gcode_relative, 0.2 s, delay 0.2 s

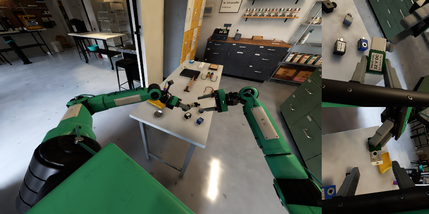R 637 137 1038, -27 85 -46, 12 50 85, 64. L 587 211 1009, 51 -67 -53, -45 -74 50, 30. Camera 124 51 1430, 61 44 -66, 59 -81 0

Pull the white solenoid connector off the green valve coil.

T1 G91 G1 X-4.5 Y14.4 Z-7.5 A0.1 B0.1 C0.0 S54.7
T2 G91 G1 X0.0 Y0.0 Z0.0 A0.0 B0.0 C0.0 S19.7
